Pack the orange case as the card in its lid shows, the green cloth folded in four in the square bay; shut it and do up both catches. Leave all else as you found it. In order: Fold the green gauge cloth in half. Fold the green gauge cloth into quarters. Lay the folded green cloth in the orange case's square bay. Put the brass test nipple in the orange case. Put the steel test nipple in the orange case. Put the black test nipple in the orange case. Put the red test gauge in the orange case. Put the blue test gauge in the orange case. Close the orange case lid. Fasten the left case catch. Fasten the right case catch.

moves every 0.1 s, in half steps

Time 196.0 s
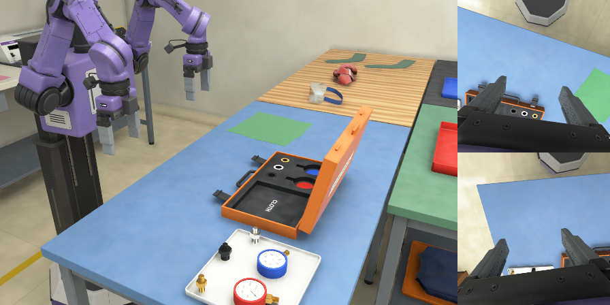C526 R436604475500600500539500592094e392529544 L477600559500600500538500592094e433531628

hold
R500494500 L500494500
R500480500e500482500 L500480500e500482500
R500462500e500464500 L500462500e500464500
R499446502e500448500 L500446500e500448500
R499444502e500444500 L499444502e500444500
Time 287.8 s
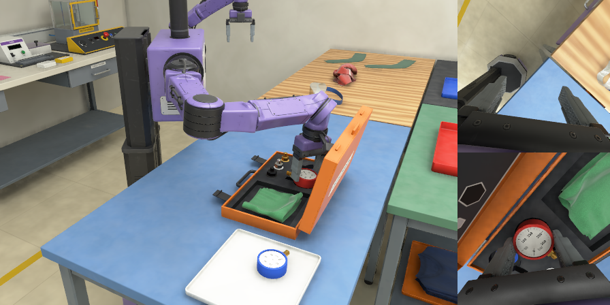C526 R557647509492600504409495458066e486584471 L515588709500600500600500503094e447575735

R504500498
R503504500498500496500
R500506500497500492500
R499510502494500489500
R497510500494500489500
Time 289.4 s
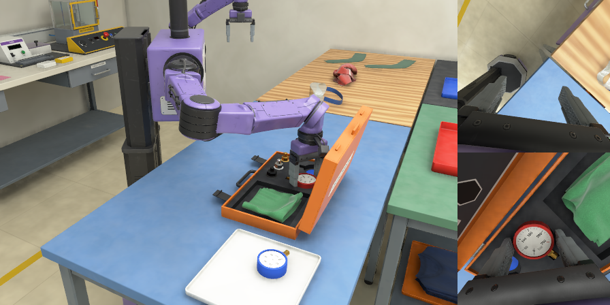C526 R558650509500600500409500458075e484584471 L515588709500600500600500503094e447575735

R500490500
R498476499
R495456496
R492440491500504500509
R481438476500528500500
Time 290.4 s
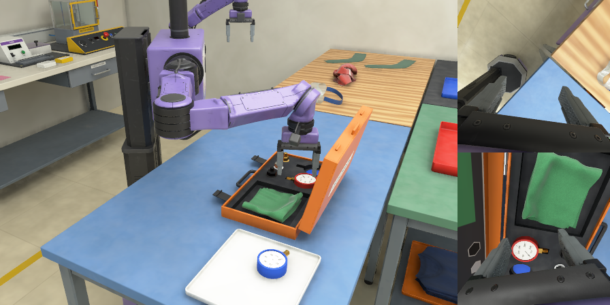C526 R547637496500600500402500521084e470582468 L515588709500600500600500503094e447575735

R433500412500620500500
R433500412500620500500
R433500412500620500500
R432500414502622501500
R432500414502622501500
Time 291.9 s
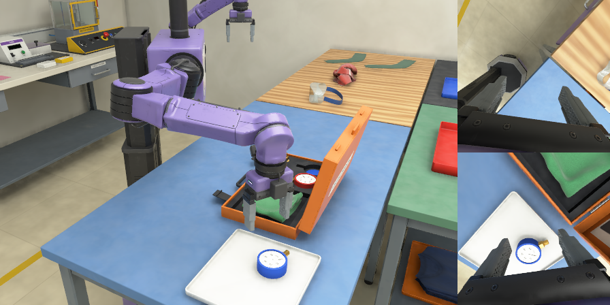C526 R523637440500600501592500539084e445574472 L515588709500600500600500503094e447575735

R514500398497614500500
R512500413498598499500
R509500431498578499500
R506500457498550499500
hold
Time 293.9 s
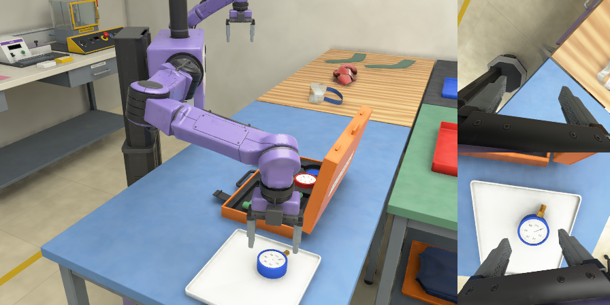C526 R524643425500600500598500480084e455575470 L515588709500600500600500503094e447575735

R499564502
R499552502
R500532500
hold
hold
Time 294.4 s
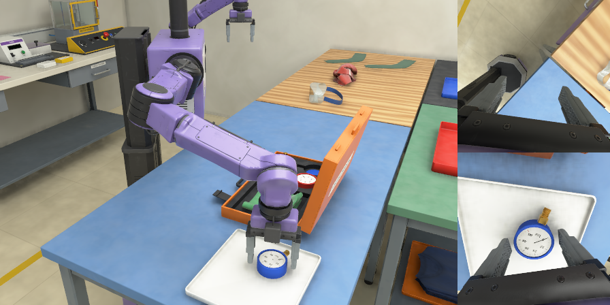C526 R524652425500600500598500480084e456577469 L515588709500600500600500503094e447575735

R500502500500500500495
hold
hold
hold
R500500500500500500460
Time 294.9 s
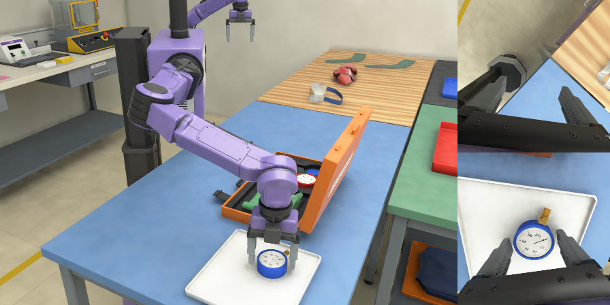C526 R524653425500600500598500480079e456577469 L515588709500600500600500503094e447575735

R500500500500500500460
R500500500500500500490
R500500500500500500490
R500500500500500500490
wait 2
R500474500
R499446504500498500500
R501414520500492500500
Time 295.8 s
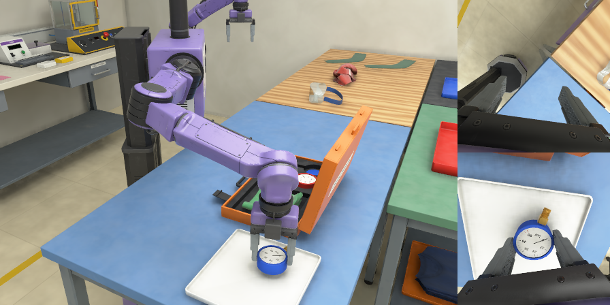C526 R524648425500600500598500481066e456576469 L515588709500600500600500503094e447575735

R502398544500484500500
R506416582500464500500
R508446616500446500500
R511474640500434500500
R515490651502430501500
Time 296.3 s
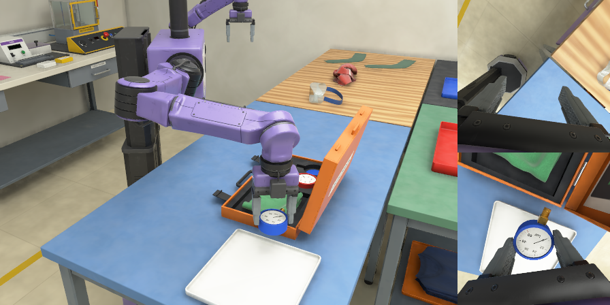C526 R526636444500600499599500510066e448573471 L515588709500600500600500503094e447575735

R525496654502428501500
R539498653502426501500
R554498648502426501500
R566500643502428501500
R575500639500428500500
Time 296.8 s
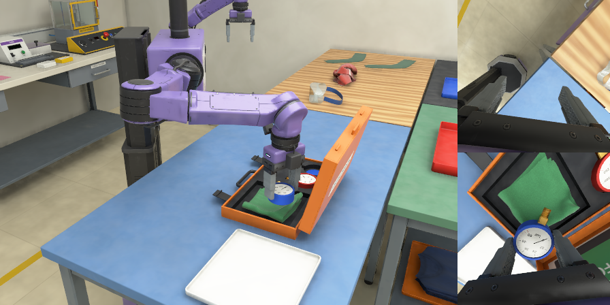C526 R536635473499600500582501557066e451574471 L515588709500600500600500503094e447575735

R578498639501428498500
R577498636501428498500
R577498636501428498500
R577498636500430500500
R577498636500430500500
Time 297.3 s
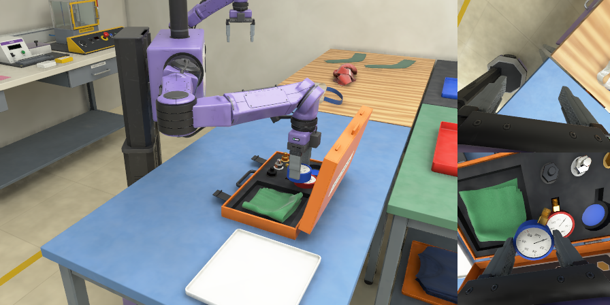C526 R552636500500600500545501589066e471581469 L515588709500600500600500503094e447575735

R577498636500430500500
R577500634501430498500e627540537
R572514627501432498500
R563528613501438498500
R544544581501456498500
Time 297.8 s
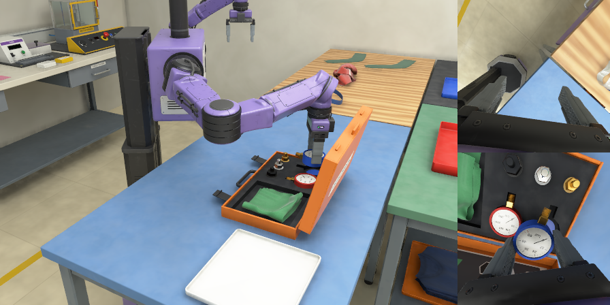C526 R566638525500600500500500600066e497589475 L515588709500600500600500503094e447575735

R525550548
R511540520
hold
R500508500500500500500
hold
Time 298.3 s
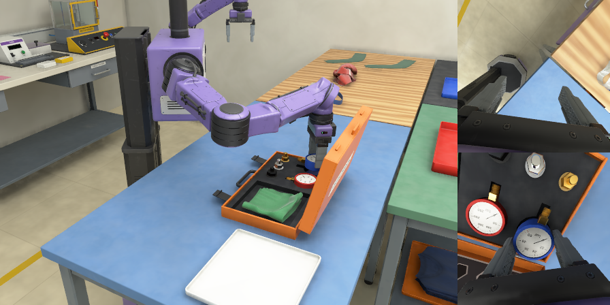C526 R569644529500600500493500600066e502592478 L515588709500600500600500503094e447575735

hold
hold
R498502499502500504500
R497506500506500511500
R497510500508500515500
R499512502508500512500
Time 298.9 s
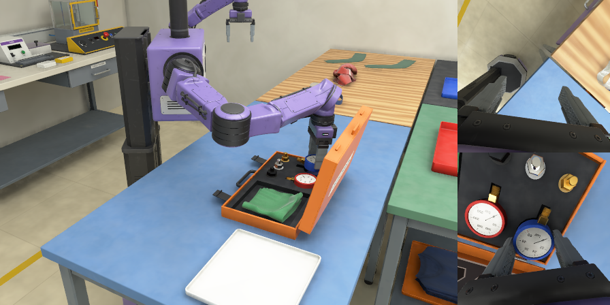C526 R568645529496600502493497600066e503592479 L515588709500600500600500503094e447575735

R500510500
R501508498
R501504498
R503502497
R501502498498500499500
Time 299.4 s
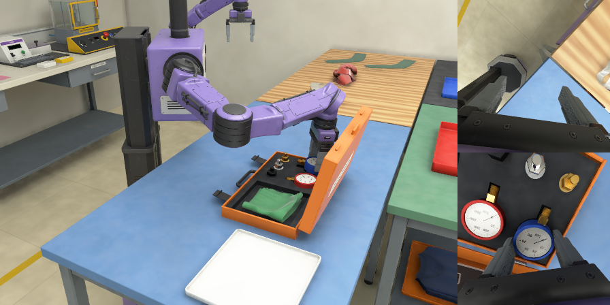C526 R569647529493600504493495600066e503593479 L515588709500600500600500503094e447575735

R500504500497500495500
R499508502495500490500e494508498
R499510502494500489500
R497512500494500489500
R497512500
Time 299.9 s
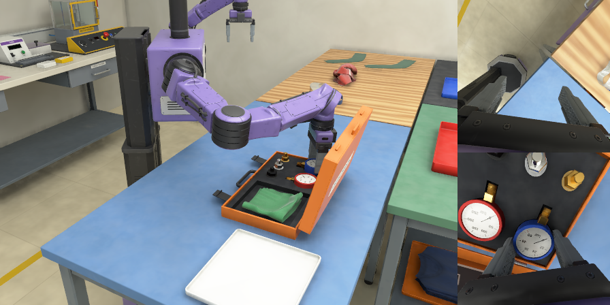C526 R569649529498600501493499600066e502594479 L515588709500600500600500503094e447575735

R497510500
R499508502
hold
hold
hold
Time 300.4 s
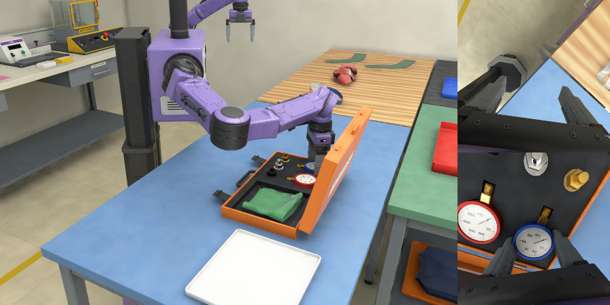C526 R568651529500600500493500600066e502594479 L515588709500600500600500503094e447575735

hold
R500500500498500499510
R500500500498500499508
hold
hold
R500494500
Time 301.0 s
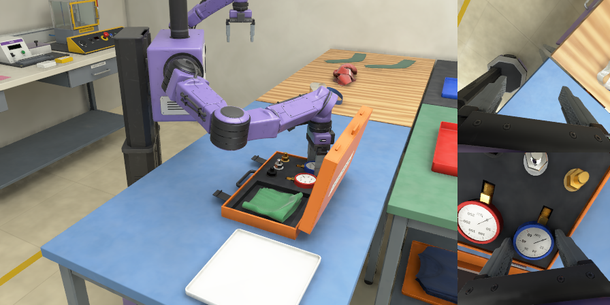C526 R569650529500600499493501600074e502594479 L515588709500600500600500503094e447575735

R498484499
R498466499
R500444500
R497418500498492499496
R493392502491474495500e506472500
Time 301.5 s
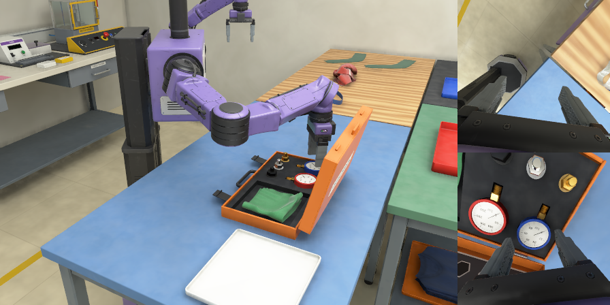C526 R568641529501600499491501600070e502591478 L515588709500600500600500503094e447575735

R489370504485452490500e507466501
R483356507478432486500e509464502
R482350508472422483500e511456502
R481348510470416482500e509454505
R482348508469414481500
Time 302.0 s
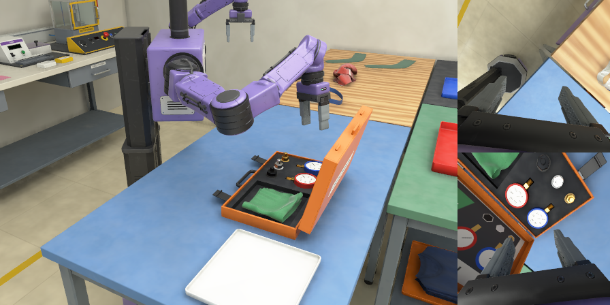C526 R565612530515598487448519583070e503584478 L515588709500600500600500503094e447575735

R482352511470416482500
R484366510472422483500e497438503
R486390509476436487500e492440501
R489420506482456490500
R493454505491474495500
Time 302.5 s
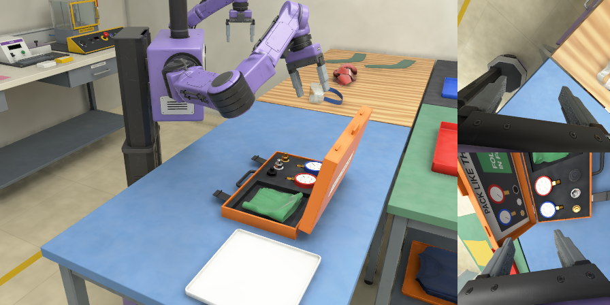C526 R562589532532593482420537548070e502573479 L514588709500600500600500503094e447575735

hold
R500494500
hold
hold
hold
B495500492
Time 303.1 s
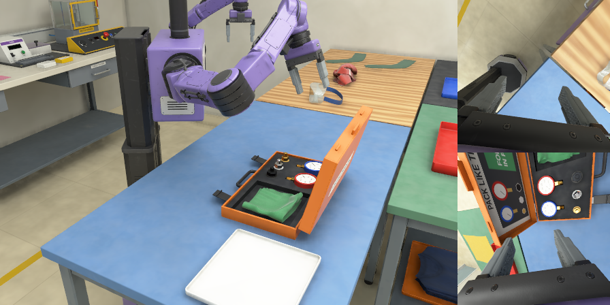C526 R562587532533593482419537545070e502572479 L515588709500600500600500503094e447575735

B486500477
R495498496 L497498497 B476501459
L493496496 B468502446
B462502437
L498500499 B459502435
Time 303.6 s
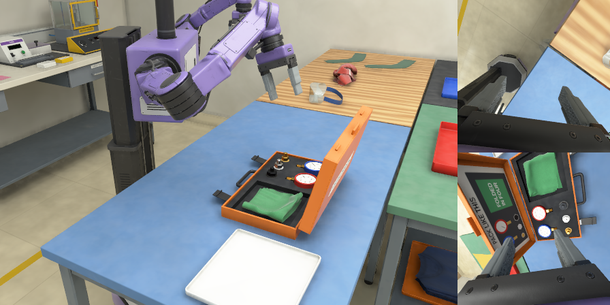C526 R536587515529593477427537557070e468572472 L517588697500600500599500487094e455575734

R499500502 B460502435
B465502441
B472501452
L503500500 B481501469
R506502502 B491500486
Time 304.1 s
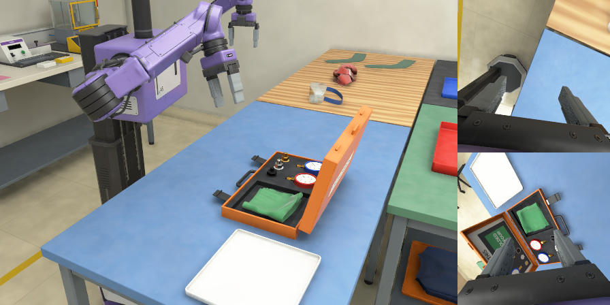C526 R500587501525593472439538570070e426572472 L517588683500600500595500468094e463576731

R509500505 L503502503
hold
hold
R498500499 L497498500
hold
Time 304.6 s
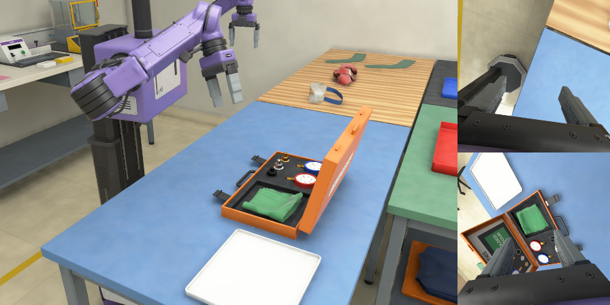C526 R500587502524593472439537570070e425571472 L517588683500600500595500468094e463575731

hold
hold
R524502497500498500500
R548502494500494500500
R580504487500488500500
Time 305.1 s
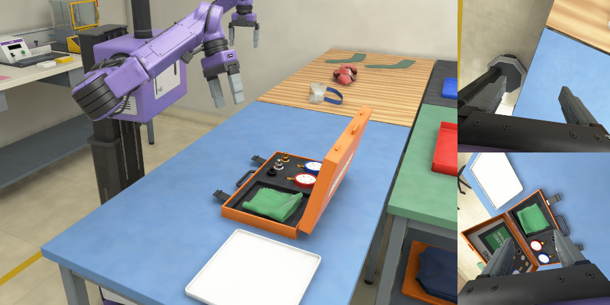C526 R503588501525593472439537570070e427572472 L517588683500600500595500467094e463575731

R607508484500486500500e581520520
R626510483500482500500e591526526
R636512484500482500500e597524534
R641510482500482497500e596516542
R642508480500482497500e595518549
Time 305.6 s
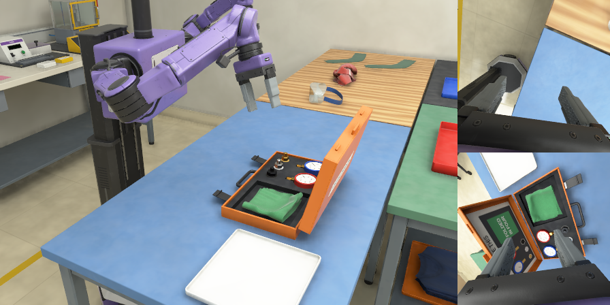C526 R527589497527593475431536563070e445575478 L518588683500600500595500468094e463575731

R642508480500480497500e596522557
R642508480498480499500e601516570
R643510479497480497500e596512578
R642512478497480497500e596500591
R634514474498482496500e587486598
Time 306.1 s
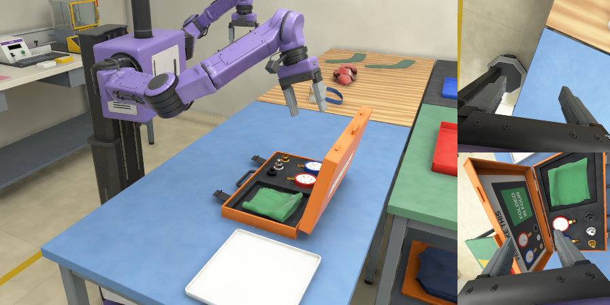C526 R555591493529593479423536553070e465577492 L518588683500600500595500467094e463575731

R621514470498482496500e582468606
R597512468498486496500
R572510472497490497500
R541506480497494497500
R520500489
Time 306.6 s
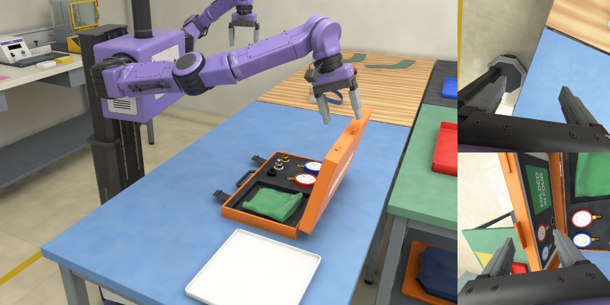C526 R574593488531593483419536546070e478569513 L518588683500600500595500468094e463575731

hold
R504498495
hold
hold
hold
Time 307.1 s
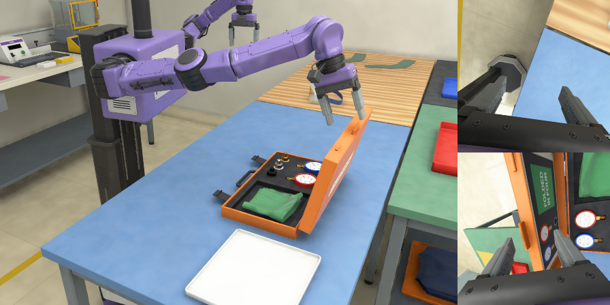C526 R575593487532593482419537545070e479567515 L518588683500600500595500467094e463575731

R512536495497500495500
R522572490495498490500
R526588485
R522574487498498496490
R499534502503500503500
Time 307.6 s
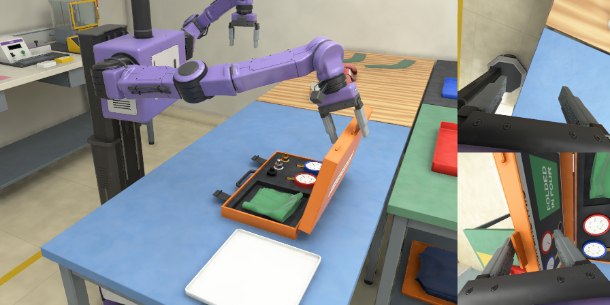C526 R578605485536591480420541544070e478574510 L518588683500600500595500468094e463575731

R471496518506500511480
R443470532510500519500e484508473
R423460539512500523500
R411466544513500525500
R405468548512500523500e461508442
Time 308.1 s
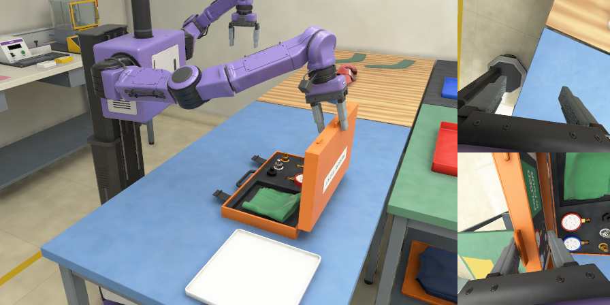C526 R567601492524596487416528547050e475576505 L518588683500600500595500467094e463575731

R400478551510500519500
R399490552507500514500
R403506551
R407522549502500501500e431528430
R411540547494500489500e422542432
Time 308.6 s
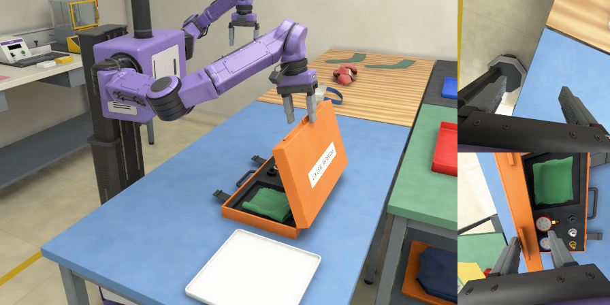C526 R548600502520597489415523547050e464579491 L517588683500600500595500468094e463575731

R412554546487500475500e409556428
R415566545482500466500e403560434
R418574542481498464500e403562444
R425582541482498466500
R433586537484498470500
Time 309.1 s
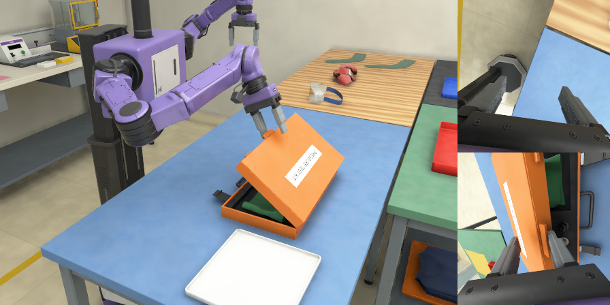C526 R532614510541588477423547543050e446591478 L517588683500600500595500467094e463575731

R443588532489500480500
R454590526493500486500e450538488
R464586519e463536494
R473582516
R481570510
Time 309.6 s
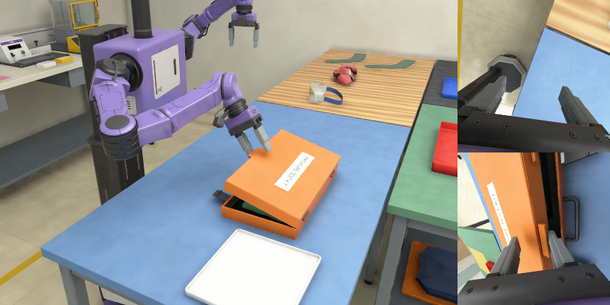C526 R524631515548584473427555540050e435598476 L517588683500600500595500467094e463575731

R486560507
R492548503
R495540503
R496530502
R499522502
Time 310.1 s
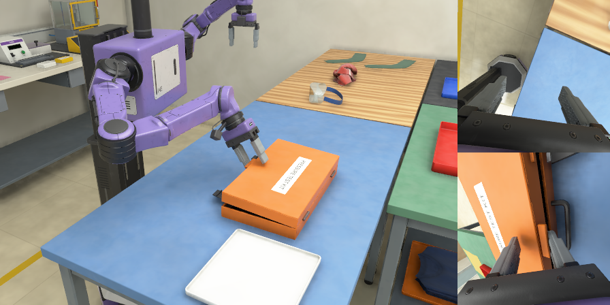C526 R522640516548584474427555541051e433601476 L517588683500600500595500467094e463575731

R500516500
R500512500
R500508500
R501506498
R501506498
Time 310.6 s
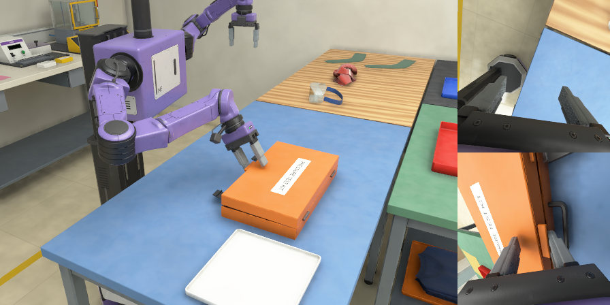C526 R522642516548584474427554541051e433602476 L517588683500600500595500467094e463575731

R501506498
R501506498
Re499508502
R501504498
R500504500
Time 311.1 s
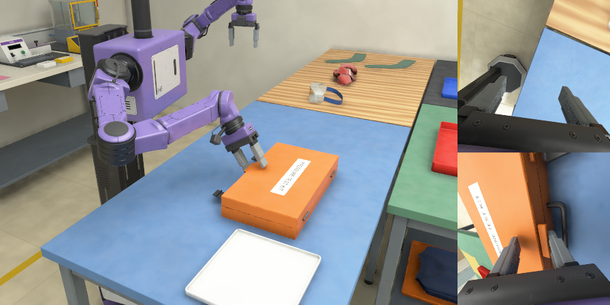C526 R522644516548584474427554541051e432603476 L517588683500600500595500468094e463575731

R496498502
R488488505
R475472513
R466460518
R470466516
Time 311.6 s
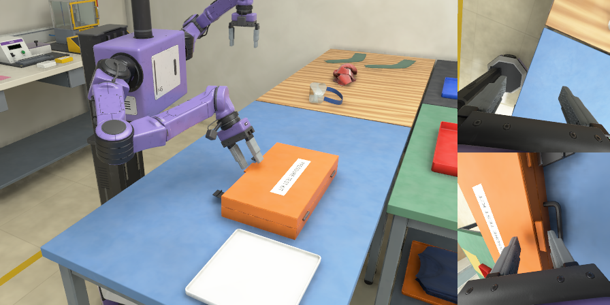C526 R518639518548584474427555541050e431601475 L517588683500600500595500468094e463575731

hold
hold
hold
hold
hold
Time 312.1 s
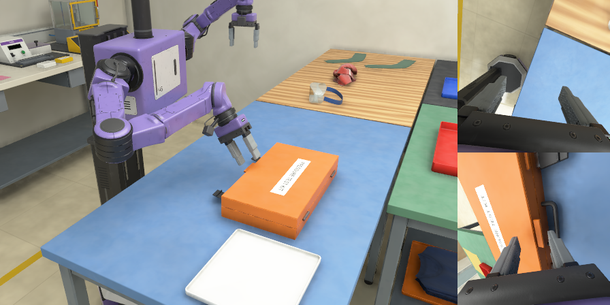C526 R517638519548584474427555541050e431600475 L518588683500600500595500467094e463575731

B495500500
B483500500
B470500500
B466500499
B472500498
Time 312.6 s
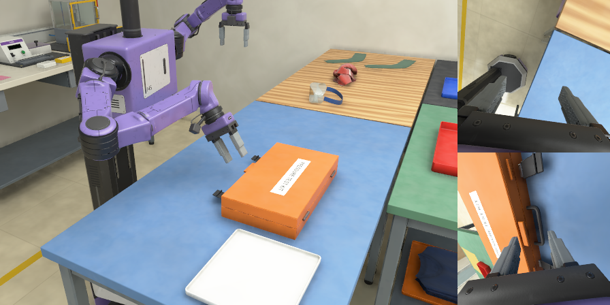C526 R505637523548584474427555540050e422600478 L505588688500600499595500468094e453575735

hold
hold
hold
hold
hold
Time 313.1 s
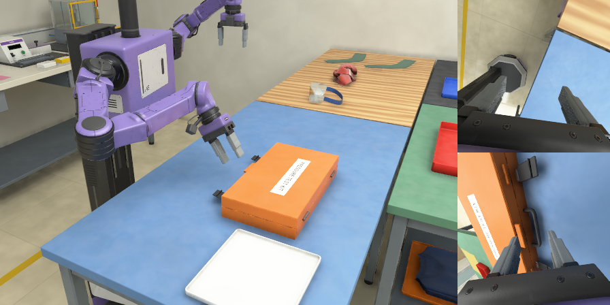C526 R504638523548584473427554541050e418600479 L505588687500600500594500467094e451575736

hold
hold
hold
R518516529500500503460
R528526562502500504460
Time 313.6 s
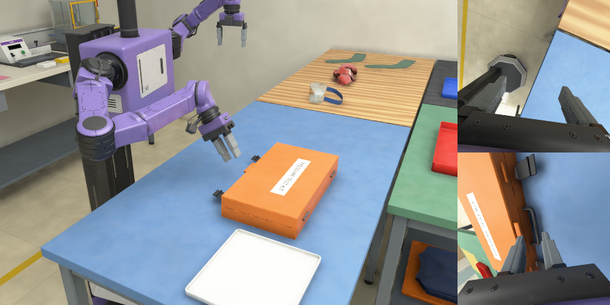C526 R505639525547584474426554541015e419600479 L505588688500600500595500467094e450575736

R536534590503500505470e589534544
R537538601503500505500e593538555
R533544605e588540561
R530548606e581540565
R529552597498500496500e568542565
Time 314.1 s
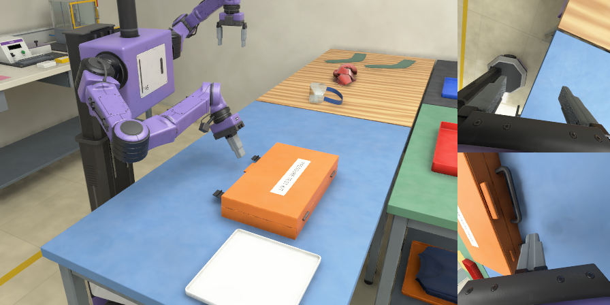C526 R512647545545586475425551542000e437608490 L505588688500600500595500467094e450575736

R532556581495498490500e554540560
R534550556495498488500e534532546
R533538529496500489500e519522530
R533522505498500493500e510510516
R532508491e506500505
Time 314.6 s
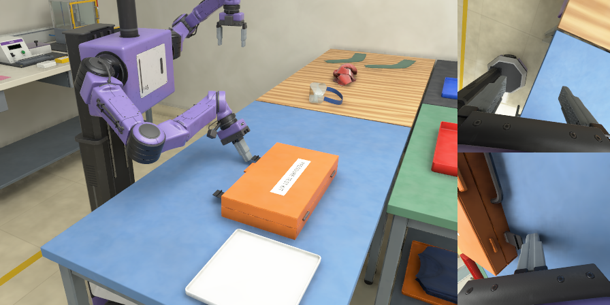C526 R519656553549582472428557540000e445613499 L505588688500600500595500467094e450575736

R529488485e506492500
R525472487e507488498
R522460487
R527458484
R530462484
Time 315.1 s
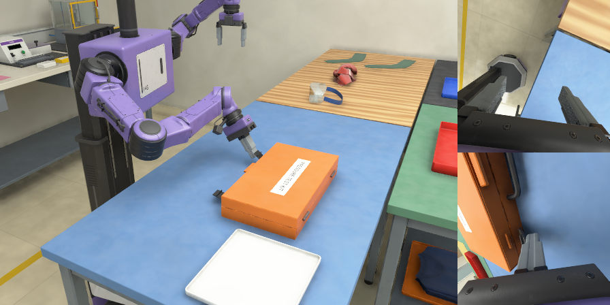C526 R524650551550582472428557540000e446611499 L505588688500600500595500467094e450575736

R530468484
R527478484
R526484485e506494502
R522490487e503500503
R519494490
